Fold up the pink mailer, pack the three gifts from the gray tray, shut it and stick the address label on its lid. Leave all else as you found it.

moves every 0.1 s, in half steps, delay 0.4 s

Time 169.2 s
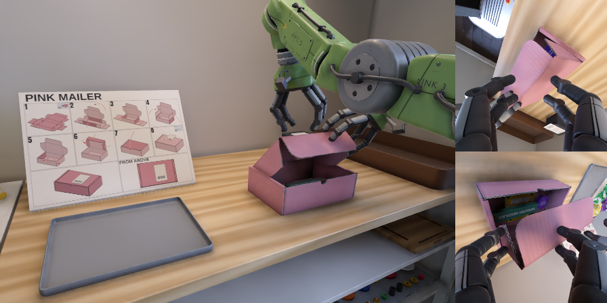C517 R577547441431571512434445448085t519449647i518551647m482551647r482450647e652532369 L548533427526596508421517559059t518540646i518465646m482467646r482533646e556502353

L516508502496518509500
L504500498
Rt499501499
hold
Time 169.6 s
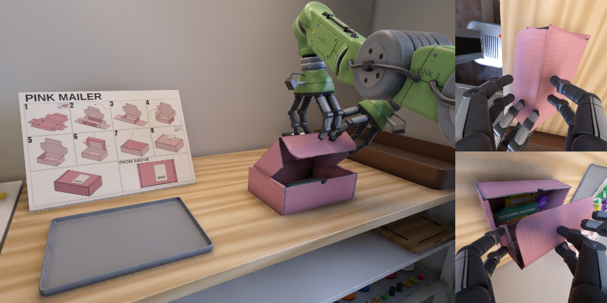C517 R577547441431571512434445448085t519450647i518550647m482551647r482450647e652532369 L557539429508599492448511585060t518538646i518462646m482463646r482538646e563498360

hold
L501500498502500501500
L499512502508502503500
L498524506515504506500e506538485
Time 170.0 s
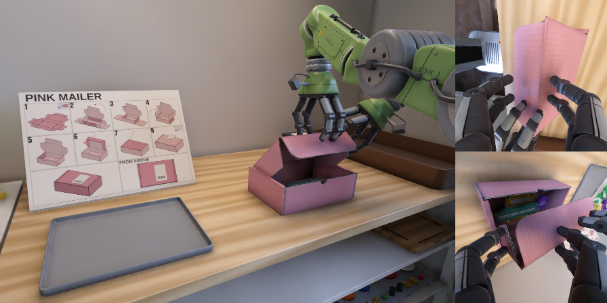C517 R577547441431571512434445448085t518449646i518550646m482550647r482450647e652532369 L558539429505599490452511587060t518538646i518462646m482463646r482538646e565498361

Rt500502501i500498501 L497528508519504509500
R504496498m500496500r500502500 L497528508519502511500
R519474504t501501500i500499500m500491500r500508500 L495528506517500510500
R538450513i500501500m500488500r500512500 L495530506517500507500
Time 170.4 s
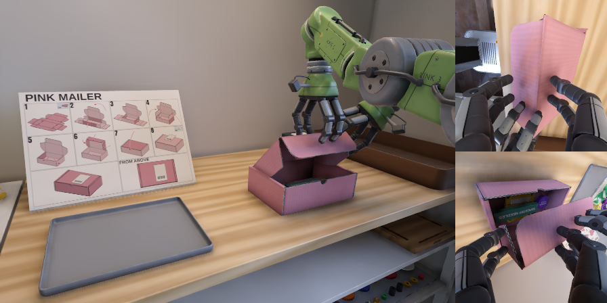C517 R577547441431571512434445448085t518449646i518550646m482550647r482450647e652532369 L558542430503600496453505588060t518538646i518462646m482463646r482538646e566502359

R555452523m500488500r500512500 L497532508512500507500m500500501
R564470532m500488500r500512500 L497532508509500504500r500500501
R567484537m500488500r500512500 L496520505
R563490536m500488500r500512500 L497508500502500501500
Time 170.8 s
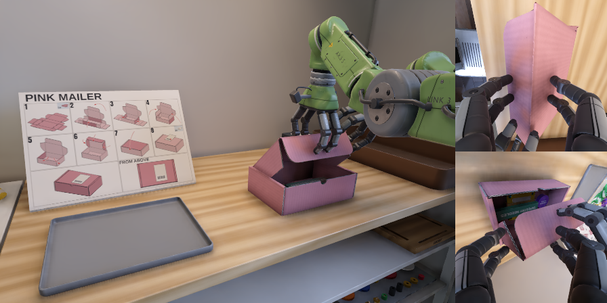C517 R580543442431571512434445448083t518450647i518549647m482545647r482454647e653531370 L556547432496600507454492588061t518538646i518462646m482462646r482538646e567511356

R539496521t500504501i500497500m500498500r500502500 Lt500499500
R512498507t500509500i500490499m500495498r500505498 Li500502500m500502500
Rt500506500i500496500m500496500r500505500 Li500502501m500503500
Rt500508500i500494500r500505500 L500502497
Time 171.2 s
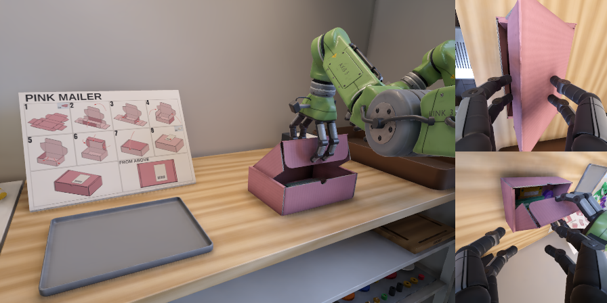C517 R594537449431571512434445448084t519450646i518550647m482530647r482469647e655528374 L556552434494599513454486588062t518539646i518461646m482460647r482538647e568517354

Rt500511500i500491500m500498501 Li500503501
Rt500512500i500488500 Li500503500m500503500
Rt500512500i500488500 Lm500504500
R502502504500504503500t500510500i500488500 L501504496502500501500
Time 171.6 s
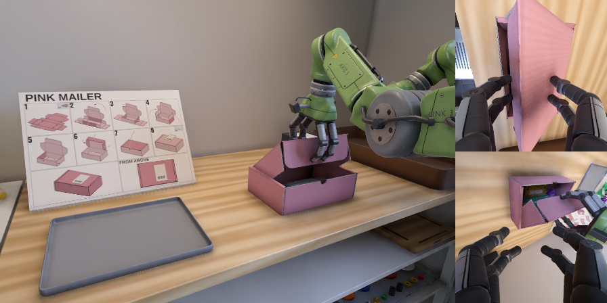C517 R597537451431571512434445448070t519458646i518544647m482524646r482475646e656526376 L556552434493599513454485588062t518538646i518461647m482460647r482538647e568518354

R513510527498522513500t500505500i500495500 L504514491511500505500m500503499
R525520548493540522500t500503500i500494500 L507526483522500511500i500503499m500503499
R532524558492548529500t500502499i500497499m500497499r500503499 L510530480526500512500
R531526560493550530500t500506499i500492498m500492498r500508498 L509530481522500511500
